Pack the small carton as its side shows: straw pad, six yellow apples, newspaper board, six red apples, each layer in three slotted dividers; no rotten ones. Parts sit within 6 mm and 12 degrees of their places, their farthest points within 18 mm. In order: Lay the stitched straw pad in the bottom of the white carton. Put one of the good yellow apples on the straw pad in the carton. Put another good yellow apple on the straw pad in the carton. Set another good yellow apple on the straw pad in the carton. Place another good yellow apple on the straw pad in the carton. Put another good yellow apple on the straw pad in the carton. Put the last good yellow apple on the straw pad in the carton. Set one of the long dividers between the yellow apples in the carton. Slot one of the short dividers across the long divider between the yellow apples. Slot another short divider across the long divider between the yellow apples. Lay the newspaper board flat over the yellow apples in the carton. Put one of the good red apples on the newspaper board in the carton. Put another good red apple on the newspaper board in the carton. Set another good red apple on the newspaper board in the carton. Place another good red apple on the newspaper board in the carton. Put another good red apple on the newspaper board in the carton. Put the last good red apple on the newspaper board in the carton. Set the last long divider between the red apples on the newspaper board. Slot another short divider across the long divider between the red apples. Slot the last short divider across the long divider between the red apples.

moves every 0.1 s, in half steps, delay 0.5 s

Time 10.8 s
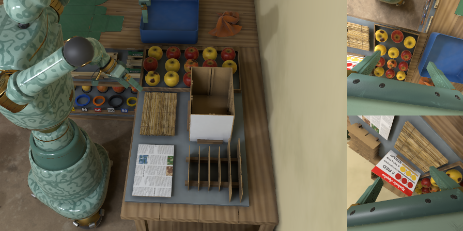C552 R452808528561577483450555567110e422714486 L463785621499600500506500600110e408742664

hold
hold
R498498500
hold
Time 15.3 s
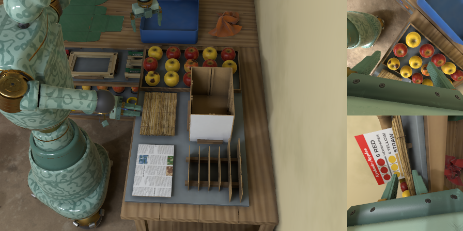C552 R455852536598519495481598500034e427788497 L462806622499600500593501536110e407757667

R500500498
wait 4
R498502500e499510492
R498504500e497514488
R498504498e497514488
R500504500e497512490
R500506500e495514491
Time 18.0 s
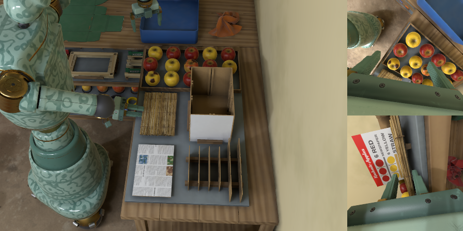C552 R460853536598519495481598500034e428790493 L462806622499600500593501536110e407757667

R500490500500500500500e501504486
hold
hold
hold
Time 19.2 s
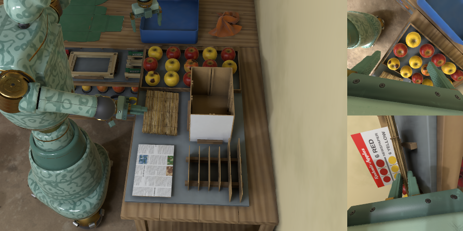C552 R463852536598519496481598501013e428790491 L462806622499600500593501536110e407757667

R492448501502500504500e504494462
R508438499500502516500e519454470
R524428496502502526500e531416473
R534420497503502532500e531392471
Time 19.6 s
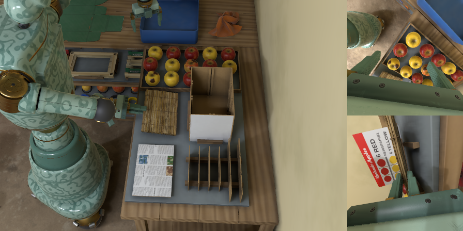C552 R461848536598520496480598500013e428791486 L462806622499600500593501536110e407757667

R539416496501500534500e523384466
R541412496501500536500
R542410498502502538500
R540412498502502538500
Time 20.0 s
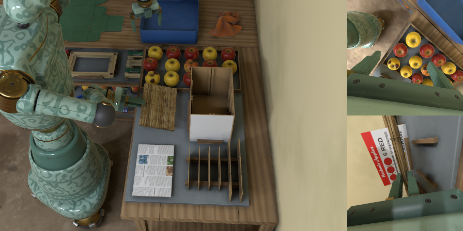C552 R462835536595531496469595501013e432782479 L462806622499600500593501536110e407757667

R539410496503500536500
R539410496503500536500
R539408496501500536500
R536410497501500536500
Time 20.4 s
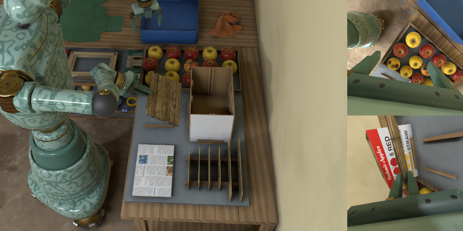C552 R471816535582557496443582503013e435758471 L462806622499600500593501536110e407757667

R532414499503502534500
R530418499501502532500
R524432498502500526500
R516454498500500516500
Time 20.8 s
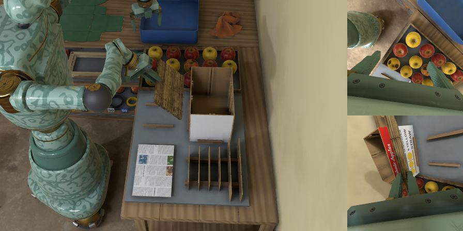C552 R480796534563578497422563504013e433744465 L462806622499600500593501536110e407757667

R508474497499500510500
hold
hold
hold
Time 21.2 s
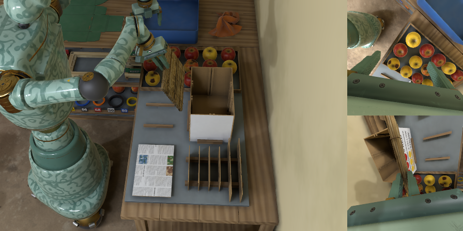C552 R487778534542591498409542505013e431735471 L462806622499600500593501536110e407757667

hold
hold
B502500500
B505500500
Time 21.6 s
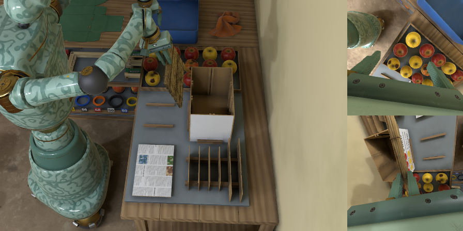C552 R488775534538593498407538505013e431734473 L462806622499600500593501536110e407757667

B509500500
B511500500
B513500500
B516500501
B518500501
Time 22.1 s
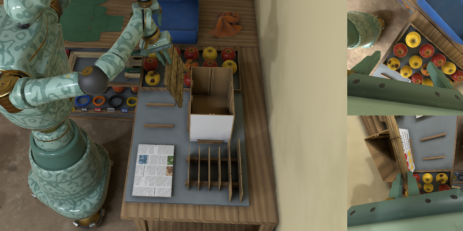C552 R488775534538593498408538505013e432734473 L463805622499600500593501536110e408757667

B520500500
B521500500
B523500500
B524500500
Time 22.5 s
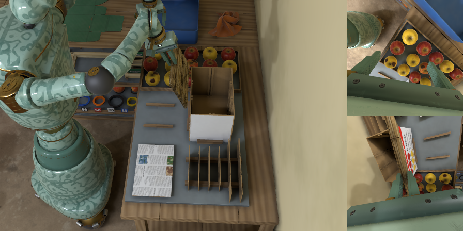C552 R494775534538593498408538505013e438734473 L468806621499600500593501536110e414757667

R500498500 B525500501
B525500501
B525501500
B524501500
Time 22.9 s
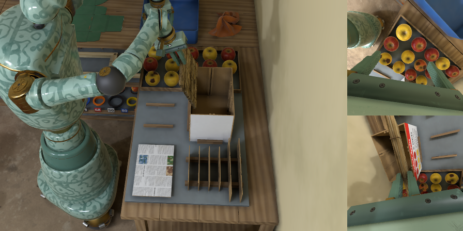C552 R504775533538593498408538505013e448734472 L478806621499600500593501536110e423757666

B523500501
B523500501
B522500500
B521500500
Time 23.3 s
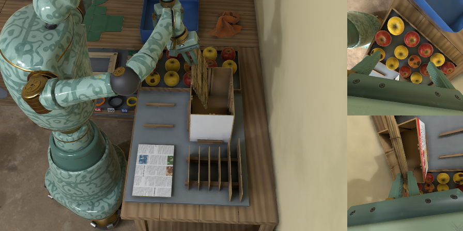C552 R515775533538593498407538505013e459734472 L489806621499600500593501536110e434757666

B519500500
B516500500
B514500500
B512500501
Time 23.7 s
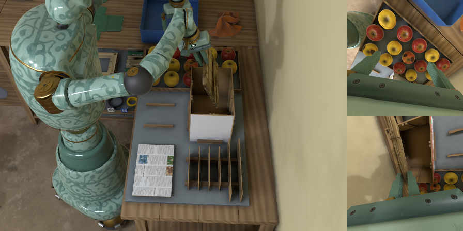C552 R525775533538593498407538504013e469734472 L499806620499600500593501536110e444757665

B508500501
B506500500
hold
hold
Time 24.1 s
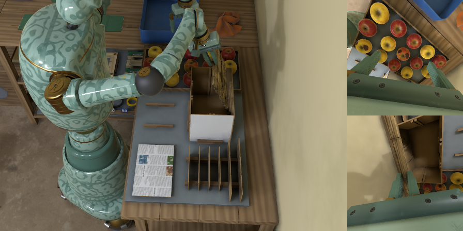C552 R533775532538593498407538504013e477734471 L506806620499600500593501536110e451757665

hold
hold
hold
hold
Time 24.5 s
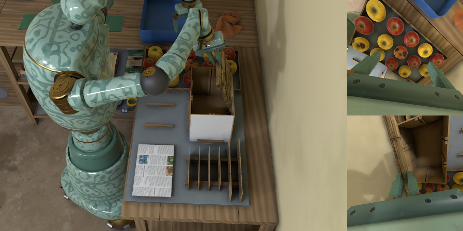C552 R536775532538593498407538504013e479734471 L509806620499600500593501536110e454757665

R498512502502500502500
R498530504504500502500
R496552504
R494570501
R496578502500498498500
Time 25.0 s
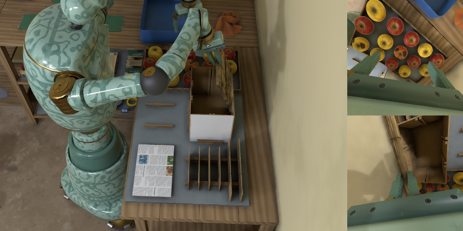C552 R536775532538593498407538504013e479734471 L509806620499600500593501536110e454757665

R496582500
R498584500500500498500
R498586502500500496500
R498584502
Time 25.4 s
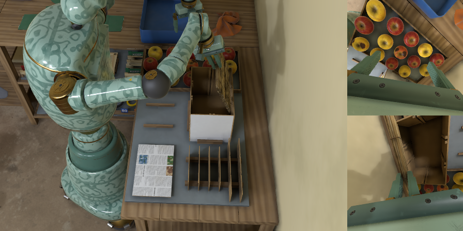C552 R535784533537593499407537505013e481740470 L509806620499600500593501536110e454757665

R498582500500500498500
R498576500500500498500
R498568502
R498550502500500498500
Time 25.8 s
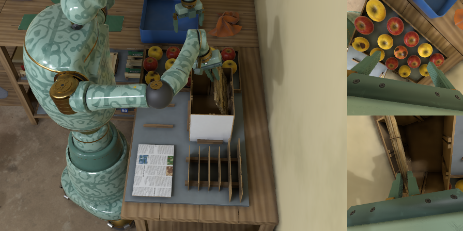C552 R535803533538593499408538505013e483751468 L509806620499600500593501536110e454757665

R498530502
R498512502
hold
hold
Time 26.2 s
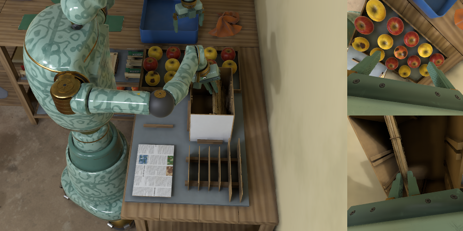C552 R535821534539592500408539505013e483762469 L509806620499600500593501536110e454757665

R498508500500500502527
R498516500499500506540
R496526500501500514540
R492528499502500520525
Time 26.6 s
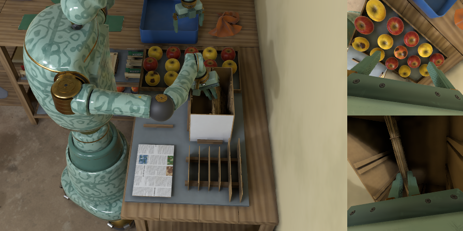C552 R535826534540592499409540505013e483764469 L509806620499600500593501536110e454757665

R486532501502498524500
R480534500501498526500
R476536502501500528500
R474536501501500526500
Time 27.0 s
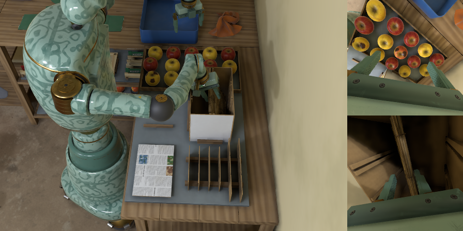C552 R534829534537593499407537505066e483766470 L509806620499600500593501536110e454757665

R474538501501500526500
R478538502502500524500
R484530500500500516500
R488522501501500510500
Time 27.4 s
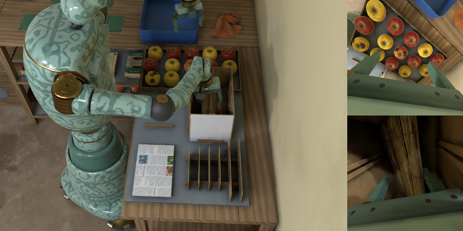C552 R531837534518598500402518504078e482771474 L509806620499600500593501536110e454757665

R494510499
hold
hold
hold
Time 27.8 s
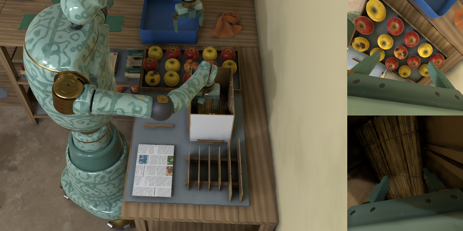C552 R526845534499600502400499504078e482776478 L509806620499600500593501536110e454757665

hold
hold
R500498500
hold
hold
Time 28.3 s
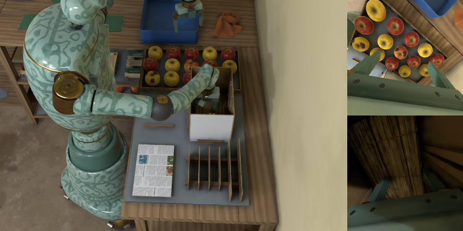C552 R525847534496600502400496504078e481777479 L509806620499600500593501536110e454757665

R500488500 L496504498500504500474
R500476500 L494508495500510500500
R500466500 L491516493498518502500
R500460496 L485524490498526504500
R508452483 L481530488498532504500
R517446468500502500500 L481532486498536502500
R521434450500504500500e504456462 L481534486496538502500
R521424434500504500500e503448452 L481534488496536504500
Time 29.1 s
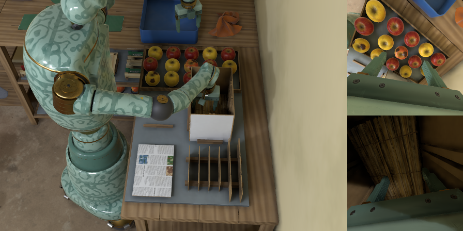C552 R525844534497600502400497504078e482775478 L508807619499600500595501531084e454758665

R515422425498506500500 L479534486496536504500
R504422424498506500500 L479534486496538502500
R489426425500506500500 L481532486496536502500
R478428421500506500500 L481532486496536504500
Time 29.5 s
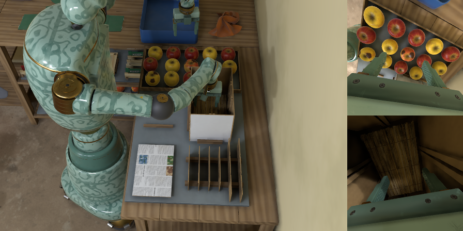C552 R528833529497600502400497505078e483767472 L505814617496600499600504506084e453762665

R462438420500506500500 L479534486496536504500
R448448418500506500500 L479534486494536501500
R438466417498506500500 L479532486494536501500
R434482415498506500500 L481532488494534501500
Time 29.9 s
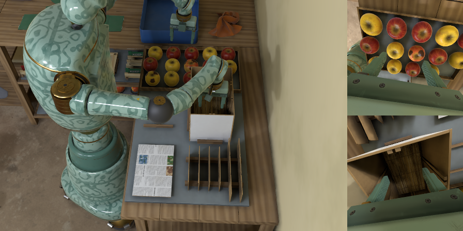C552 R530816513498600502400498509078e481757457 L500822614493600497597506478084e453766665

R436502413500506502500 L483532486494532501500
R440518412500506502500 L485528488496530502500
R449532408500506502500 L489518493496522500500
R457540407 L492510495498512500500
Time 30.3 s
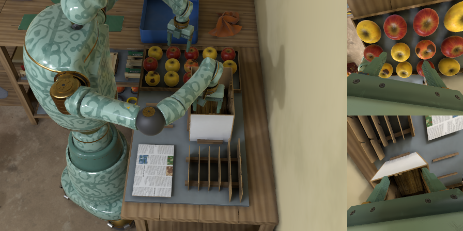C552 R521803495499600502401499514078e472750438 L496829611490599495587507451084e452770665

R466542414500504500500 L496504498
R475540423498504500500 L498502500
R483530444 L498500502500500500500
R489518467
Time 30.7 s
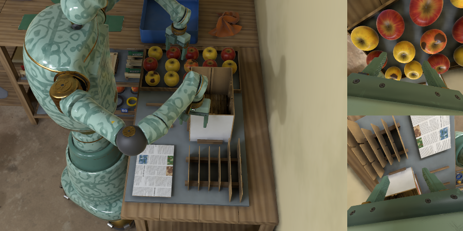C552 R508804476500600502402500518078e457752420 L493836608487599494573506432084e452773664

R495508485500502500500
hold
hold
hold
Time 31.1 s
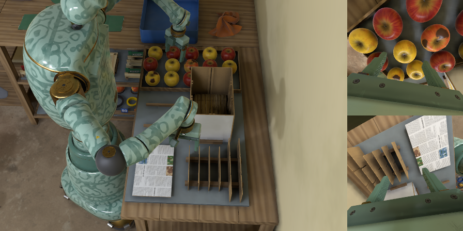C552 R502813458500600502402500521078e445757411 L492837608487599494571505429084e452774664

L498508498
L496522496
L492540495
L491552493
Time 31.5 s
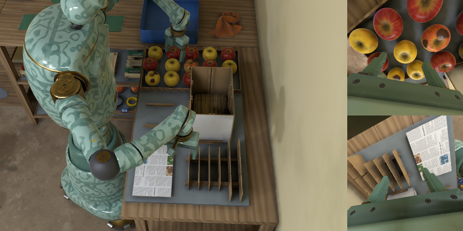C552 R501815455500600502402500522078e443758410 L492837608487599494570505429084e452774664

L491554493
L490550495
L492538497
L496526498
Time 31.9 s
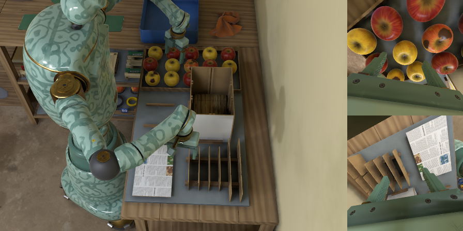C552 R501815455500600502402500522078e443758410 L491842607486599494570505429084e452776664

L498512500
hold
hold
hold
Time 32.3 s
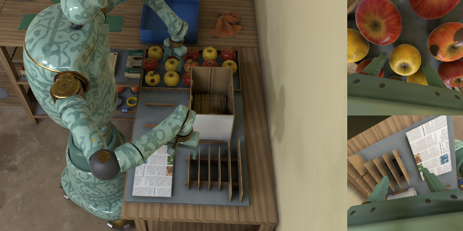C552 R501815455500600502402500522078e443758410 L489853606486599494570506429084e452781662

hold
L500500500500500500483
hold
hold
hold
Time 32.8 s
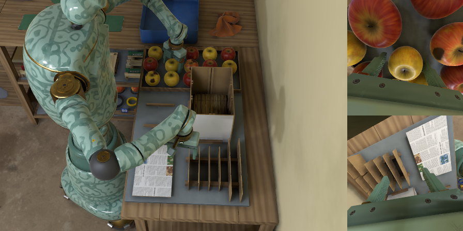C552 R501815455500600502402500522078e443758410 L489855606486599494570505429084e452782662

L498496500
L500486500
L500470498
L505444492500504500500
L512422485500510500500
L521410472500514500500
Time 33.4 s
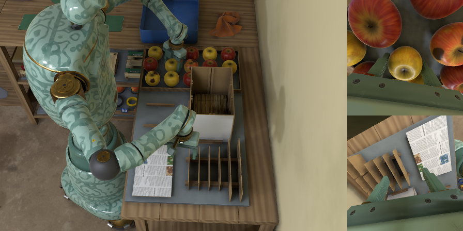C552 R501815455500600502402500522078e443758410 L489855606486599494570505429070e452782662

L528408461500514500500
L533410449500514500500
L536418441500514500500
L538422437500514500500
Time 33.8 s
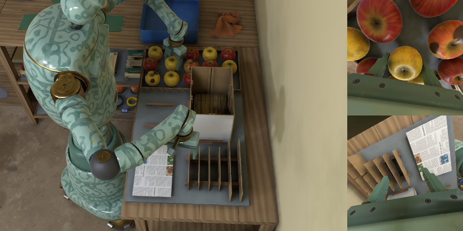C552 R501815455500600502402500522078e443758410 L490846605487599494569505428070e453777662

L537424435500514500500
L535426429500514500500
L536430425500512500500
L534438423500512500500
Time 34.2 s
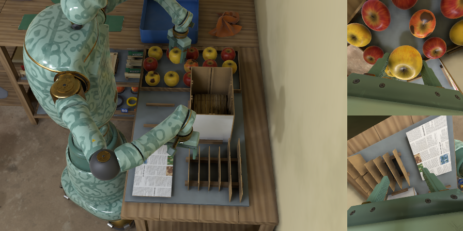C552 R501815455500600501402500522078e443758410 L497826596486599496561505421070e465770655

L532442417500514498500
L531456411498514498500
L532470405498514500500
L532490401500514500500
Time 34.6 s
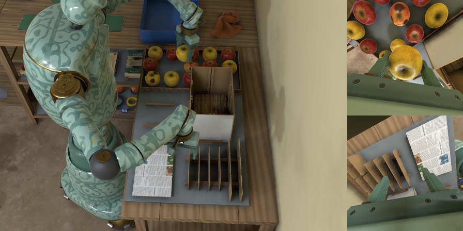C552 R501815455500600501402500522078e444758410 L505810581485599498552505415070e478761641

L532510403500512498500
L529524410498512498500
L526528422498512498500
L519522448498508498500
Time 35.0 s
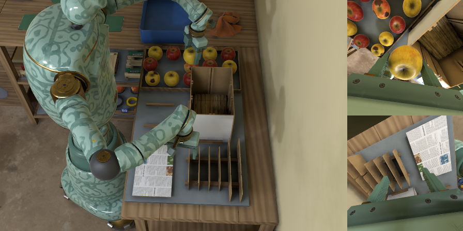C552 R501815455500600501402500522078e444758410 L513799562485599499543505410070e487754620

L511516469498504498500
L505508486
L500502498500500500500
hold
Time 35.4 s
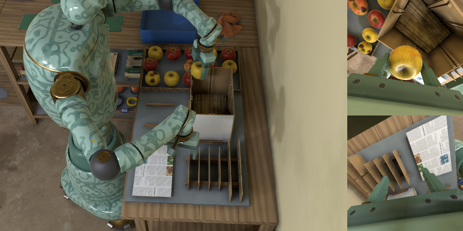C552 R501815455500600501402500522078e444758410 L520802541484599501533506406070e490757598

hold
L504512500
L508530499
L510556497
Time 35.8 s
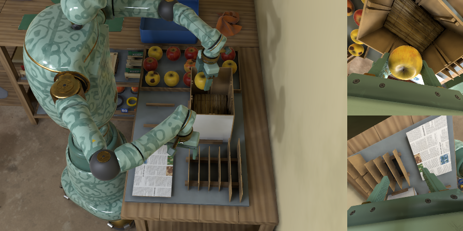C552 R501815455500600502402500522078e444758410 L523804535485599500530505405070e489758593

L512578497
L504594498
L496602500500502498500
L488604503
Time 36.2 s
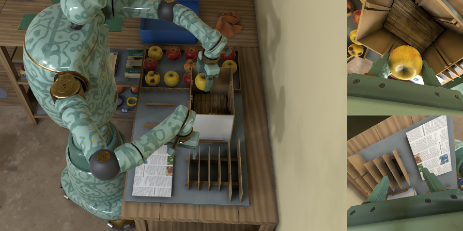C552 R501815455500600502402500522078e443758410 L523808535485599501530505405070e489760592

L482600502500502500500
L484582502
L486562501
L492542501
